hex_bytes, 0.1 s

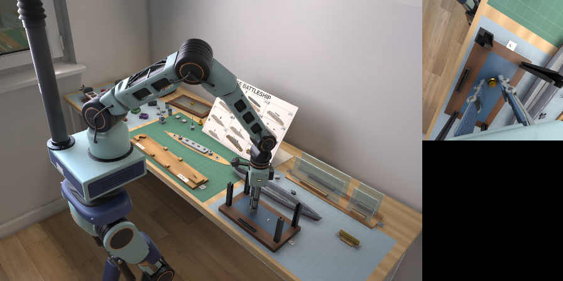R 190 892 948, 0 100 0, 6 0 100, 33. Base. Camera 936, 2 55 84, 100 -4 0

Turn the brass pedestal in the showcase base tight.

8008008007F5807803C2E800800800
